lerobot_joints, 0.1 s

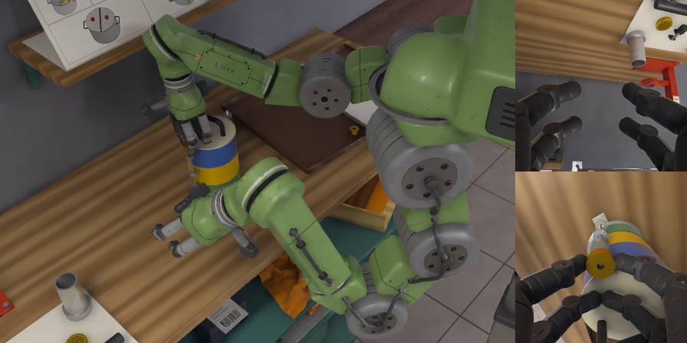R joints -26 60 -2 56 105 161 160, 613 52 189, -3 -7 -100, 89 -45 0, 20, tips 18 -18 146, 18 18 146, -18 7 142, -18 -7 142. L joints 39 -15 32 140 151 146 16, 421 322 276, 75 1 -67, -2 100 0, 35, tips 18 26 147, 18 -26 146, -18 -26 146, -18 26 146. Torso joints 742. Base. Camera -103 784 997, 45 -59 -67, -83 -56 -6
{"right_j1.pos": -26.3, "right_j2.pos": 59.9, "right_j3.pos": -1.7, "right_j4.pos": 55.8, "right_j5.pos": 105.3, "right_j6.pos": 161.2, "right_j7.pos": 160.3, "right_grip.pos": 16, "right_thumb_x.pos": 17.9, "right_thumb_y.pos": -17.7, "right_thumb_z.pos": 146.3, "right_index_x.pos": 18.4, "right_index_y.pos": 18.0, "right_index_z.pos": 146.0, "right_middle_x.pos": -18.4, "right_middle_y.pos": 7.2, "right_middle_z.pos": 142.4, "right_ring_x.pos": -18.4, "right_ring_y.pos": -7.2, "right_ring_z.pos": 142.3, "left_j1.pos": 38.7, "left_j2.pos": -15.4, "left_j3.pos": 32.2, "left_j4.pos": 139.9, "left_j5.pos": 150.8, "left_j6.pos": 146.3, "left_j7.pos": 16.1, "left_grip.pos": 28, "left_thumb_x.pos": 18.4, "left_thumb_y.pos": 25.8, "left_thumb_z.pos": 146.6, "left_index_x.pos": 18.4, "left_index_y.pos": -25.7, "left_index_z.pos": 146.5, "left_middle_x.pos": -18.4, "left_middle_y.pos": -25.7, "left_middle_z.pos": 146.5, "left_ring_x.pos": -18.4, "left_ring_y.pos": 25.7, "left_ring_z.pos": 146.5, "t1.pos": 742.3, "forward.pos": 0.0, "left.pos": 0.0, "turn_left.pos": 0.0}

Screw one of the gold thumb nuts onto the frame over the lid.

{"right_j1.pos": -26.3, "right_j2.pos": 60.2, "right_j3.pos": -2.0, "right_j4.pos": 55.7, "right_j5.pos": 105.5, "right_j6.pos": 160.9, "right_j7.pos": 161.0, "right_grip.pos": 12, "right_thumb_x.pos": 17.9, "right_thumb_y.pos": -17.2, "right_thumb_z.pos": 145.8, "right_index_x.pos": 18.4, "right_index_y.pos": 17.1, "right_index_z.pos": 145.6, "right_middle_x.pos": -18.4, "right_middle_y.pos": 7.1, "right_middle_z.pos": 142.2, "right_ring_x.pos": -18.4, "right_ring_y.pos": -7.2, "right_ring_z.pos": 142.3, "left_j1.pos": 38.7, "left_j2.pos": -15.4, "left_j3.pos": 32.1, "left_j4.pos": 139.8, "left_j5.pos": 150.8, "left_j6.pos": 146.3, "left_j7.pos": 16.1, "left_grip.pos": 29, "left_thumb_x.pos": 18.4, "left_thumb_y.pos": 26.4, "left_thumb_z.pos": 146.9, "left_index_x.pos": 18.4, "left_index_y.pos": -25.8, "left_index_z.pos": 147.0, "left_middle_x.pos": -18.4, "left_middle_y.pos": -25.8, "left_middle_z.pos": 147.0, "left_ring_x.pos": -18.4, "left_ring_y.pos": 25.8, "left_ring_z.pos": 147.0, "t1.pos": 742.3, "forward.pos": 0.1, "left.pos": 0.1, "turn_left.pos": 0.0}
